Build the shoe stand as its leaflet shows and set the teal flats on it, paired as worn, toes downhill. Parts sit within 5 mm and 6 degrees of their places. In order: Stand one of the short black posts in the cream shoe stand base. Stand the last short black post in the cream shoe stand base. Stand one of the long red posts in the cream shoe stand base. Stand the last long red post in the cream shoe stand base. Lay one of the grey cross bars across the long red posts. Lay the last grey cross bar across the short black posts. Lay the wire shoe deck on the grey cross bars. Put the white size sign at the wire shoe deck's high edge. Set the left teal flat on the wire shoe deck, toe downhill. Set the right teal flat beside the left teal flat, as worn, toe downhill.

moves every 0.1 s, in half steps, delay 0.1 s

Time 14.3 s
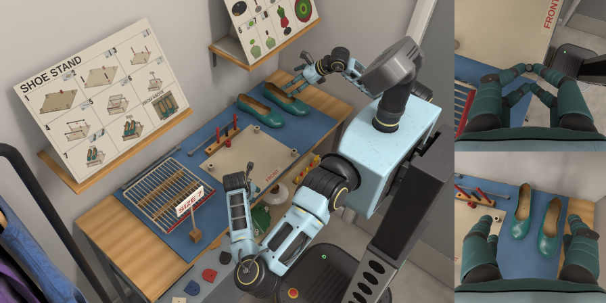C549 R559764565437571533546500589112t519434631i519566631m481566631r481434631e655768532 L511800459517586547591505458007t519510631i519487631m481494630r481506630e515749357

hold
hold
hold
R504502499t500511500i500489500m500489500r500511500 Lt500496499i500507498m500505498r500495498
R510506500t500506502i500490503m500490503r500510503 Lt499500500i500501500m500499500r500499500
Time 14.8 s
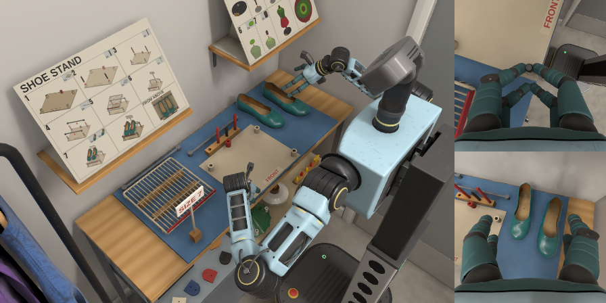C549 R559764565437571533546500589112t519435631i519565631m481565631r481435631e655768531 L511801459517586548591505458007t519510631i519487631m481494630r481506630e515749357

R526516503t500502500i500497500m500497500r500503500 Lt500502500i500498500m500498500r500502500
R542530504t500503499i500498499m500498499r500502499 Lt500504500i500496500m500496500r500504500
R564548508t500502498i500500498m500500498r500500498 L501496496t500508500i500492500m500491500r500510500
R580560509t500503499i500498499m500498499r500502499e581506434 L499488494m500490501r500510501
R586562510t500504501i500495501m500495501r500505501e579504425 L497472485i500498500r500508501
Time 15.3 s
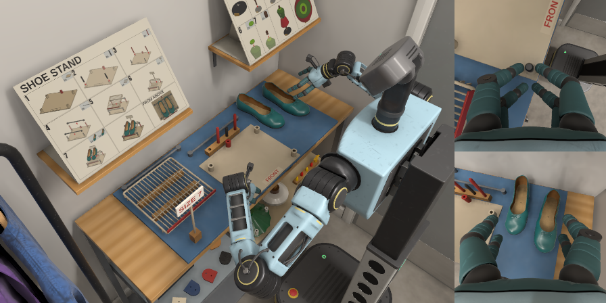C549 R566770566437571533546500589098t519443631i519557631m481557631r481443631e662769527 L511801458517586547591505458019t518517631i519481631m481487630r481512630e515749357

R580558509t500515502i500478502m500478502r500522502 L494458479t500501500i500501500
R564546506t500506501i500493501m500493501r500507501 L494452479504496499500i500502500
R548536505t500511500i500484500m500484500r500516500 L494450489509492498500
R530522504t500492499i500510498m500510498r500490498 L493448505515482497500e516488481
R518512501 L492442523519474495500e521512488
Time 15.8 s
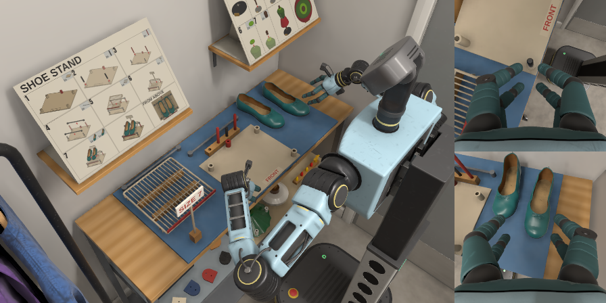C549 R580781568437570533546500589071t519455632i519542633m481542633r481458633e676769513 L510792455516585550592505461022t518519631i519481631m481482631r481518631e514741353

L491442537523468494500
R504502499t500497499 L487444546528466493500
L486448554528464493500
L483452558528464491500
L482456562524468490500
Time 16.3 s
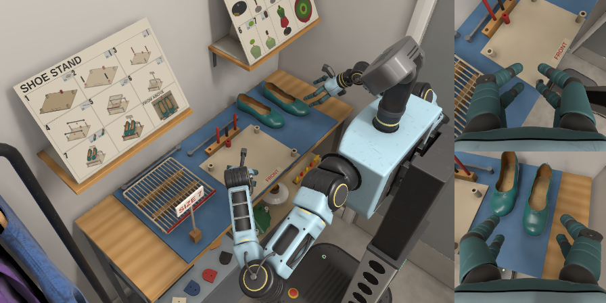C549 R582782568437571533546500589093t519445631i519554631m481554631r481446631e677769511 L506781464506574567599505485022t518519631i519481631m481482631r481518631e517745353

L482460562520472491500
L484468554516478493500
L486476544513484496500
L489486528509490498500
L493492515
